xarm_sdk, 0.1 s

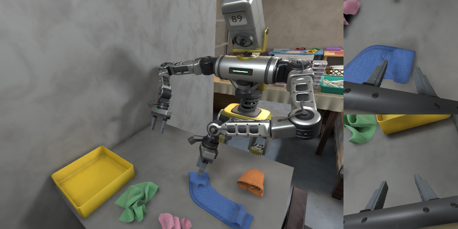R 436 -311 135, 50 4 -86, 7 -100 0, 60. L 479 6 65, 34 -17 -93, -77 -62 -17, 57. Base. Camera 943 330 637, -63 -63 -45, -68 73 -8
right.set_servo_cartesian([435.6, -311.3, 135.4, -180.0, -30.1, 4.1])
right.set_gripper_position(461)
left.set_servo_cartesian([479.2, 6.2, 64.9, -169.6, -19.8, -54.9])
left.set_gripper_position(441)
base.move(0.0, 0.0, 0.0)

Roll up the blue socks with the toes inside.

right.set_servo_cartesian([435.7, -310.9, 135.5, -180.0, -30.1, 4.1])
left.set_servo_cartesian([481.9, 7.1, 53.1, -175.0, -19.8, -53.0])
left.set_gripper_position(712)
base.move(0.0, 0.1, 0.0)
